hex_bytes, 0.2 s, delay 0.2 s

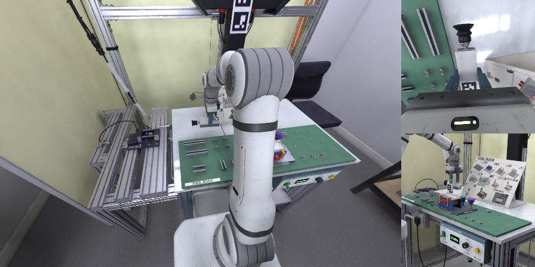R 49 472 591, 0 100 0, -10 0 99, 39. Camera 562, 0 70 72, 100 0 0

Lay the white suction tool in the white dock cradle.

6BA6DD6577FA8017E7BB9
